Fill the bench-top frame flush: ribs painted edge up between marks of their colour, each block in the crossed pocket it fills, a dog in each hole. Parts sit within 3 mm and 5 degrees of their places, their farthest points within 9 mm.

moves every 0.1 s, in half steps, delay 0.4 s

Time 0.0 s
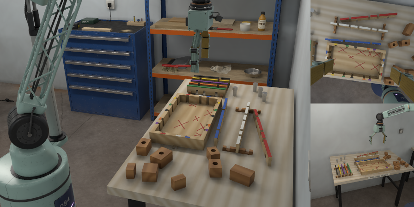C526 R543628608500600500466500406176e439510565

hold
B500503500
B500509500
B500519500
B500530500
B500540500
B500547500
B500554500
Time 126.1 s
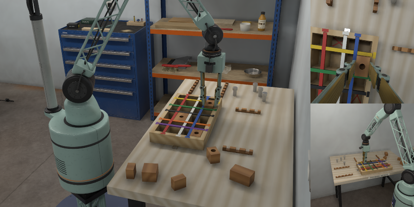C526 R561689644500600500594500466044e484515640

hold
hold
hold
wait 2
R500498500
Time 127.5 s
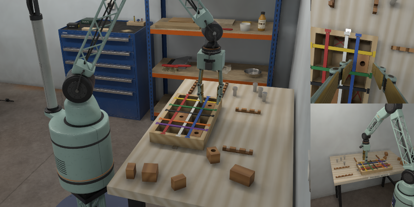C526 R560684643500600500594500466069e480513639

R434500390496494501500
R435500389497494503500
R434500390497494503500
R435500387494494502500
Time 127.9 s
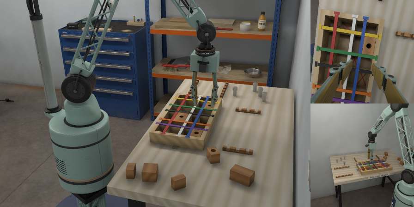C526 R550682626501600501595500468069e471509630

R431500389494494502500
R433500388494494502500
R435502389495494504500
R435500389495494504500
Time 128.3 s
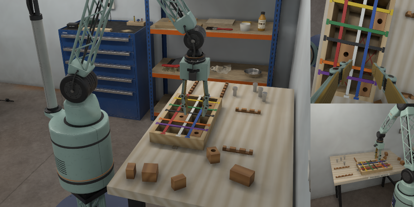C526 R537682603501600503596500472069e463506620

R433500388493494505500
R433502388493494505500
R435500389495494504500
R435500387495494504500
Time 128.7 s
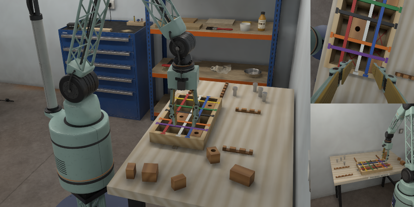C526 R523682581502600503597499476069e455504610

R435500387493494505500
R435502389493496505500
R437504393495496504500
R439508399
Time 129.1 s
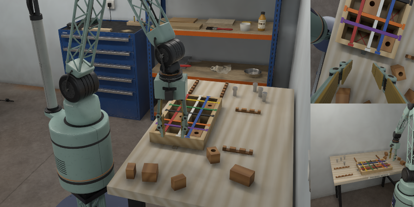C526 R509682558502600503598499481069e449504600

R451516415495498504500
R463526437
R478528461
R490524482
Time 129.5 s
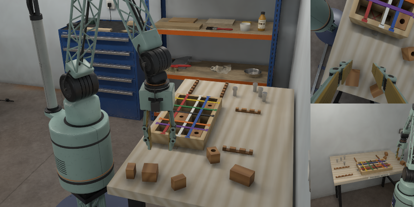C526 R496682536502600503599499484069e444506589

R498514494494500502500
hold
hold
hold
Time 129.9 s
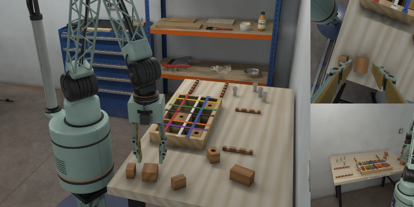C526 R487686522501600502599499485069e444509580

R500510500
R499520498
R501526497
R500526500
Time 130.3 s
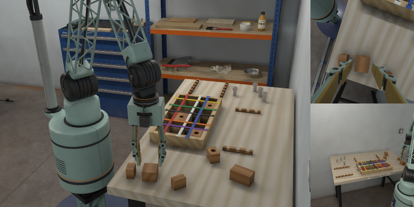C526 R487688522500600500599500485069e444509579

R500520500
R500514500
R500506500
hold
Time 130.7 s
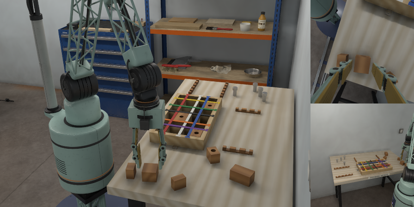C526 R487691521500600500599500485069e446510577

hold
hold
R500500500500500500460
R500502500500500500460
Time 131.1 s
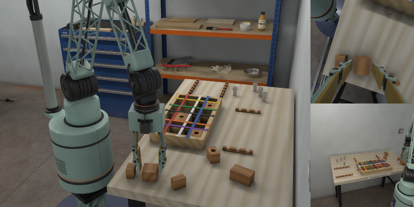C526 R487694522500600500599500485069e448512575

R500502500500500500460
R500502500500500500460
R500500500500500500490
R500498500500500500490
R500482500500500500490
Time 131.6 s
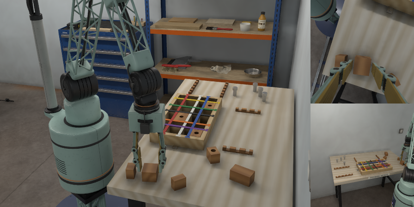C526 R487694522500600500599500485061e448512575

R500464500
R500438506
R505424515
R515422543500502500500
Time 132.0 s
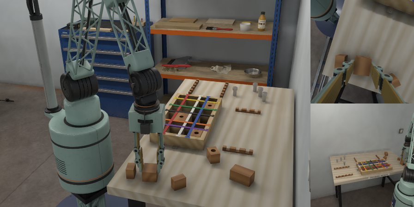C526 R487695522500600500599500485054e448512575

R530438572500506500500
R540464601501510502500
R545482616503512501500
R547498621504512499500
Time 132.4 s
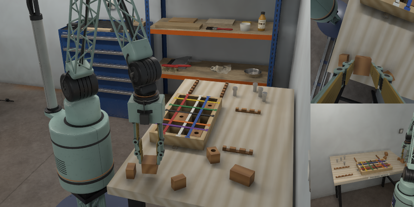C526 R487683523500600500599500485054e442507583

R547500621506514498500
R545502622508514497500
R545502622508512497500
R544502618507510495500
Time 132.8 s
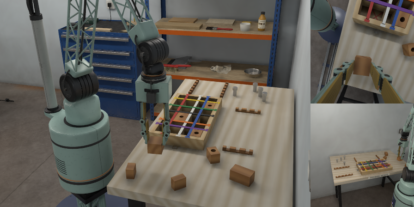C526 R495674541499600497598501479054e440502599

R544506612508508497500
R536512596
R528520573506502498500
R516524545
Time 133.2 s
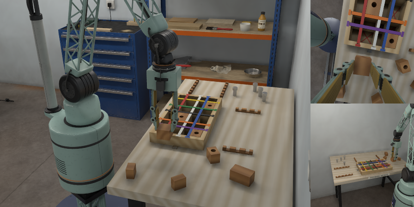C526 R504674566499600497595500469054e441500610

R508522523
R502514506
hold
hold
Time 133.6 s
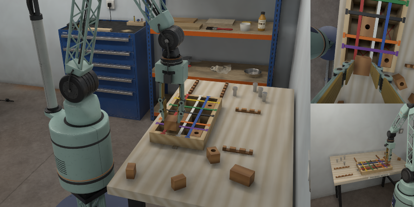C526 R512676585499600498594500466054e444500617

hold
hold
R500502500
R500506500502500499500
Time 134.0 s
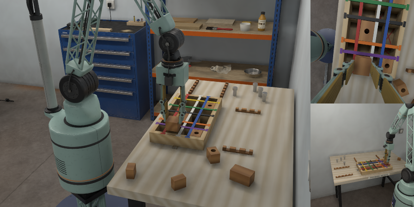C526 R513679588500600500594500466054e447501616

R500510500
R502510499
R502510499
R500512500
R498512501
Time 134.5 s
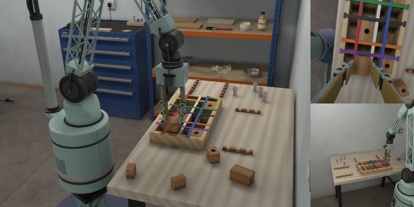C526 R513680588500600500594500466054e447501616

R500512500
R500510500
R500510500
R500510500
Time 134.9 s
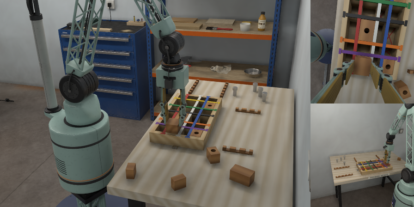C526 R513683588500600501594500466054e450502615

R500510500
R500512500
R498512501
R500512500
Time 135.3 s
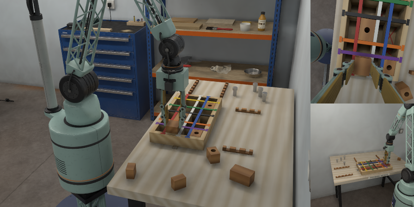C526 R513685588500600500594500466054e452502614

R500510500
R500510500
R500510500
hold
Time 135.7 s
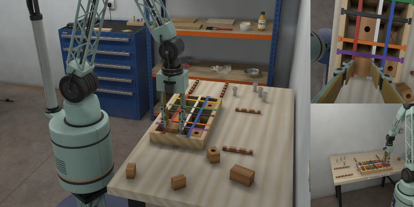C526 R513688588500600500594500466054e454503613

hold
hold
R500500500500500500515
hold
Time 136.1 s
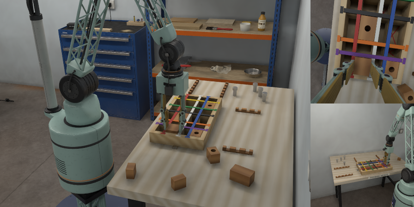C526 R513690588500600501594500466054e456504612

hold
hold
hold
hold
R500498500
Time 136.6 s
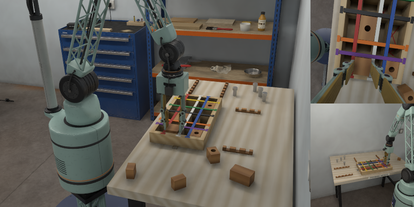C526 R513690588500600500594500466057e456504612

R500484500
R499468496
R487460481500498500500
R472466463500496500500
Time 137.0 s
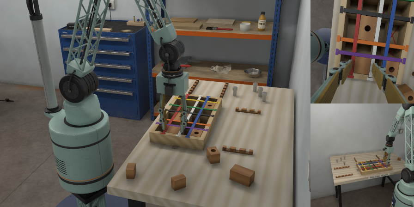C526 R513690588500600500594500466069e456504612

R454480436501494502500
R440492415501492502500
R433500401499490503500
R429500400496490501500
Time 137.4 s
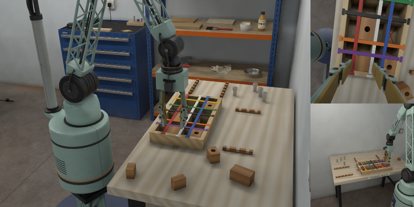C526 R512684586501600500594500466069e451502613

R429502400494490502500
R428502398495488504500
R427502396495488504500
R425502397495490504500
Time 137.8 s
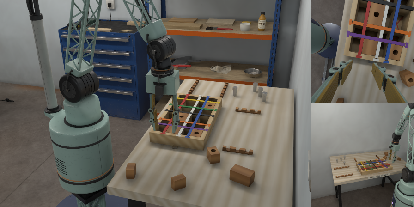C526 R501682571501600502596500471069e443501608

R426504399496490506500
R431506401494492506500
R443516416494494506500
R454524436
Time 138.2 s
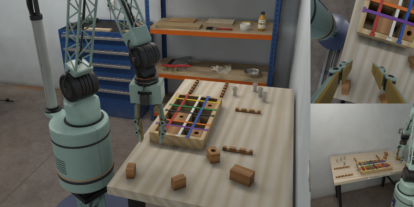C526 R486682550502600502598498480069e437501599

R471530461
R487526481495500504500
R496518495
hold
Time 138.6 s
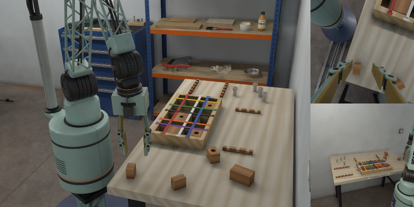C526 R472683531502600502599498485069e433503588

hold
hold
R500508500498500501476
R500518500
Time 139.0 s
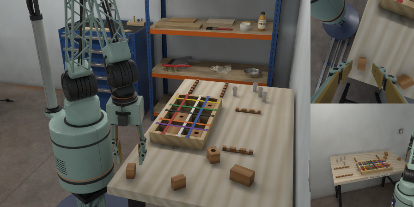C526 R469688525501600501599500486069e435506582

R499526498500498500500
R499526498
R500522500
R500514500
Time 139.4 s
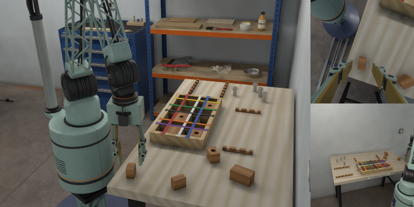C526 R468688525500600500599500486069e435506582

hold
hold
hold
R500502500500500500460
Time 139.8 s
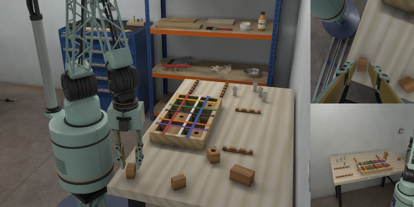C526 R468694525500600500599500487045e437508578

R500502500500500500460
R500502500500500500460
R500500500500500500460
R500500500500500500469
R500498500
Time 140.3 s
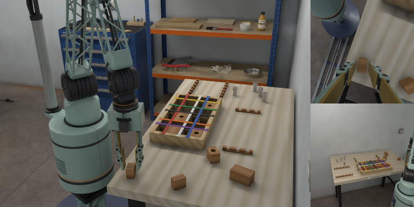C526 R468694525500600500599500487045e438508577

R500482500
R501462502
R505434507500504500500
R515418514500508500500
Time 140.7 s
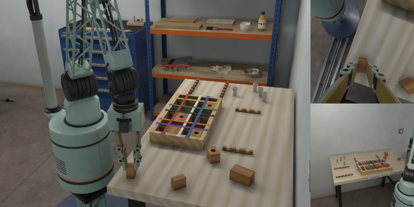C526 R468695525500600500599500487030e438508577

R541422538501524502500
R566442561503542501500
R581468573502554499500
R582486575503558497500
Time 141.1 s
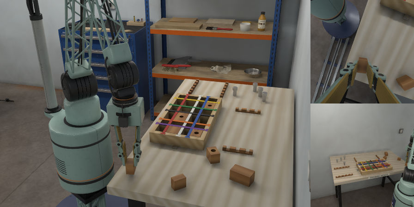C526 R469687526500600500599500486029e434505583

R581500573505560496500
R576502571505562496500
R573502568504564494500
R571502568502564495500
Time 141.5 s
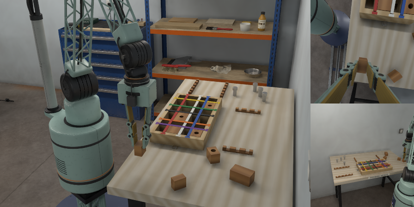C526 R480674536498600498592501461029e433501598

R570502566503564497500
R570502566503564497500
R570502566505564496500
R573502568504562494500
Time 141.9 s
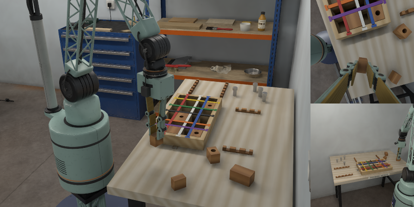C526 R496674550498600498566500425029e439501603

R578502572505562496500
R582502577503562497500
R587502579503560497500
R584504581503552497500
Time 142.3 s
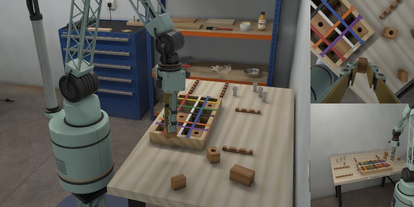C526 R510674563499600498527499404029e445501608

R579508574505538496500
R569516563505520496500
R551522548505508496500
R532526529
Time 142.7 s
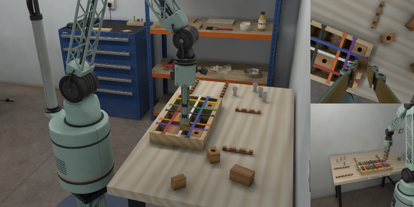C526 R527674578498600498483498401029e454503612

R514520514
R506512504
hold
hold
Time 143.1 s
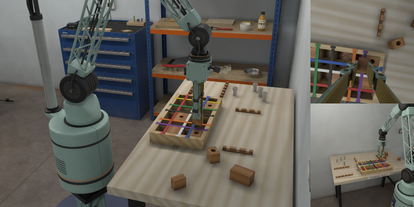C526 R540677591498600499466498406029e464506616

R500502500
R500504500497500499500
R500508500
R500510500
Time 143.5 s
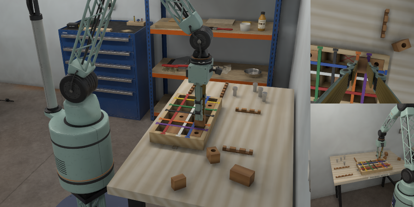C526 R542679593500600500466500406029e466507616

R500512500
R500512500
R500510500
R500512500
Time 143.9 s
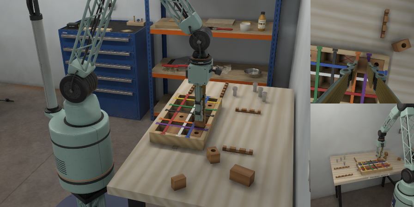C526 R542680593501600499465499406029e466507616

R500512500
R500512500
R500512500
R500512500
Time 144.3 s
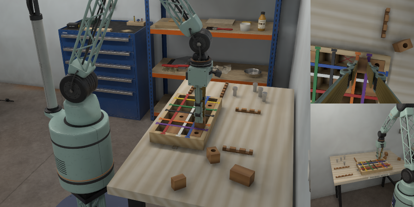C526 R542682593501600499466499406029e468508615

R500512500
R500510500
R502512499
R500510500
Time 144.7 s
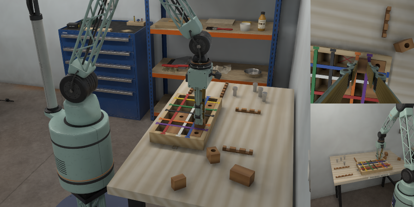C526 R542685593500600499466499406029e470509615

R500510500
R500510500
R500510500
R500506500
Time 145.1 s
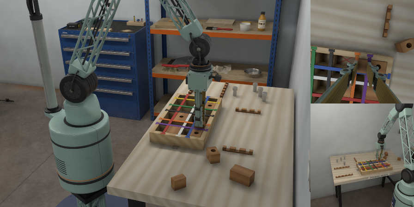C526 R542687593500600499466499406029e472510614

hold
hold
R500500500500500500523
hold
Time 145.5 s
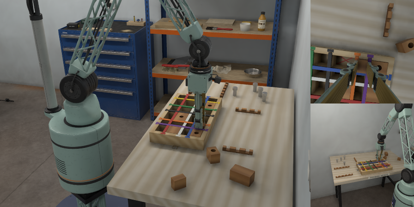C526 R542690593501600499466499406029e473511614

hold
hold
R500500500
R500486500
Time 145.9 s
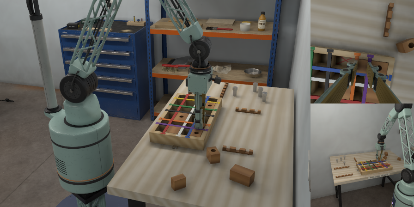C526 R542690593501600499466499406035e474511614

R501472497500502500500
R503462484500514500500
R506462464502526499500
R511474441502542499500
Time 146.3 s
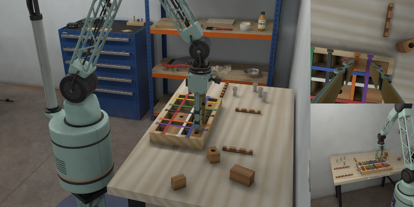C526 R542690593500600499466499406053e474511614

R513490423500554500500
R518502413501564502500
R517502409501570502500
R517500409498572501500
